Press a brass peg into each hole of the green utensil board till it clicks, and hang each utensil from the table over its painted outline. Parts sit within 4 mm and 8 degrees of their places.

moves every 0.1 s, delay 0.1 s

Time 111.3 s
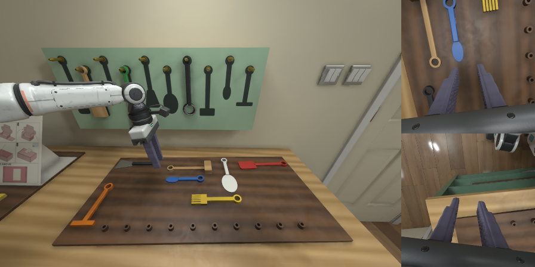C528 R601579269500600500404500527034e636534206 L463589350515599499501499400034e400517297 E516529

L524521538501500494500e528514520
L523524534501500494500
L520525528501500495500
L514520518
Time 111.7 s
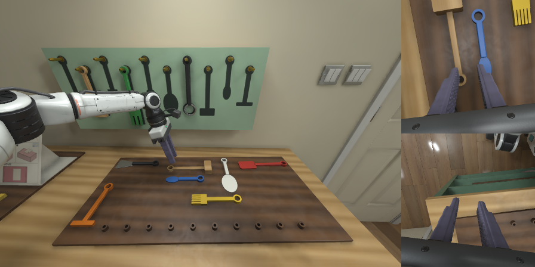C528 R601579269500600500404500527034e635534206 L474598366523597499500499400034e414524307 E516529

L507514508
L503507503
hold
hold
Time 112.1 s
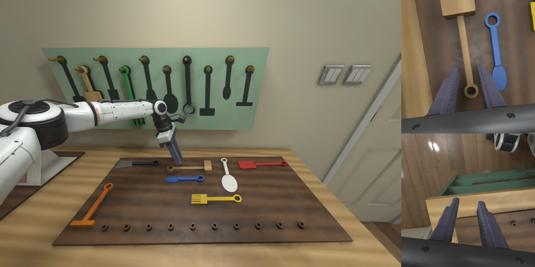C528 R601579269500600500404500527034e636534206 L478605371525597499500499400034e419528310 E516529

hold
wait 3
L500499501
hold
L500500500
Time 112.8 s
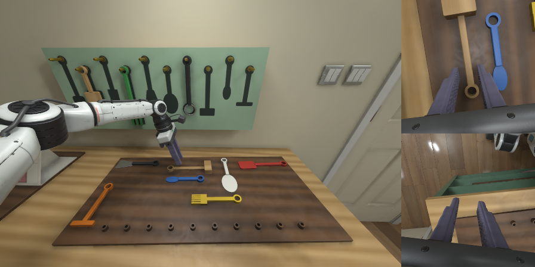C528 R601579269500600500404500528034e636534206 L478605371526597500500500400034e419528310 E516529

hold
L500502500
L502510500500499500500
L504518500
L506522500
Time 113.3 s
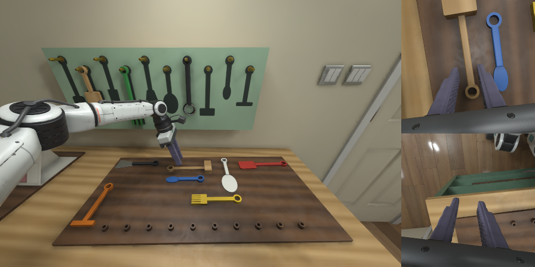C528 R601579269500600500404500527034e636534206 L479608371526597500501500400034e420530310 E516529

L506521500e506507503
L505517500e504505501
L503512500500500500466e503505501
L501507500e501503500
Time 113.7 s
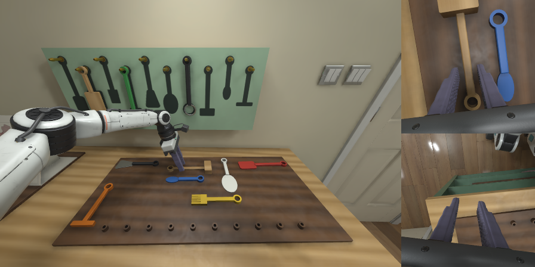C528 R601579269500600500404500527034e635534206 L481616371526597500501500400034e421533311 E516529

hold
hold
L500500500
hold
